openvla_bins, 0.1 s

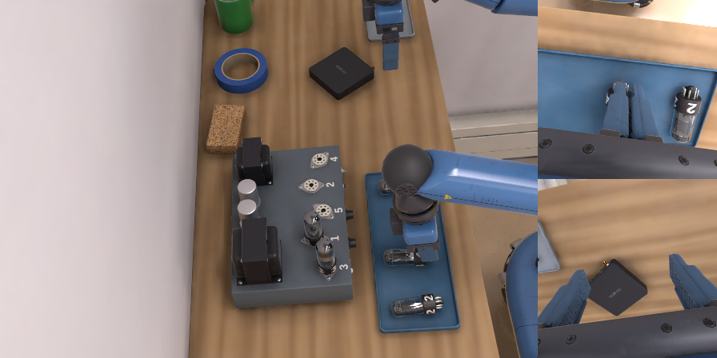R 230 -260 1576, 11 61 78, 2 79 -62, 94. L 267 120 1359, 29 59 75, -6 79 -61, 7. Camera 1217, -11 -61 -78

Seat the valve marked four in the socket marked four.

128 128 128 128 128 128 255 128 123 132 128 128 128 23
